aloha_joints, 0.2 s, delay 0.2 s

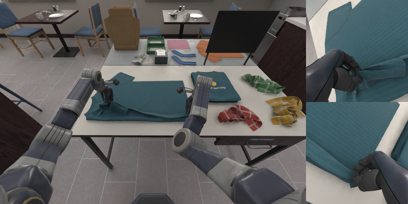R joints -18 53 48 55 -34 -88 -19, 575 -220 846, -48 0 -87, 87 -1 -48, 0, tips 18 46 122, 24 59 127, 3 51 124, -12 49 122, -27 51 109. L joints 26 60 -48 47 38 -75 7, 644 268 874, -30 0 -95, -95 1 30, 3, tips 16 -42 121, 21 -60 124, 4 -62 124, -12 -58 122, -27 -60 109. Torso joints 608. Base. Head 0 48. Camera 114 1 1468, 67 0 -74, 0 -100 0
[0.453, 1.048, -0.845, 0.826, 0.664, -1.317, 0.127, 0.04, 0.016, -0.042, 0.121, 0.021, -0.060, 0.124, 0.004, -0.062, 0.124, -0.012, -0.058, 0.122, -0.027, -0.060, 0.109, -0.313, 0.928, 0.830, 0.961, -0.591, -1.535, -0.331, 0.00, 0.018, 0.046, 0.122, 0.024, 0.059, 0.127, 0.003, 0.051, 0.124, -0.012, 0.049, 0.122, -0.027, 0.051, 0.109, 0.608, 0.000, 0.000, 0.000, -0.001, 0.836]

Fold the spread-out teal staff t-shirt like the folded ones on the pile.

[0.340, 1.116, -0.816, 0.551, 0.700, -1.212, 0.047, 0.00, 0.017, -0.050, 0.118, 0.020, -0.053, 0.122, 0.004, -0.060, 0.124, -0.012, -0.058, 0.122, -0.027, -0.060, 0.109, -0.258, 0.980, 0.813, 0.827, -0.625, -1.535, -0.298, 0.00, 0.021, 0.076, 0.103, 0.019, 0.034, 0.115, 0.004, 0.044, 0.120, -0.012, 0.049, 0.122, -0.027, 0.051, 0.109, 0.608, 0.000, 0.000, 0.000, 0.000, 0.836]
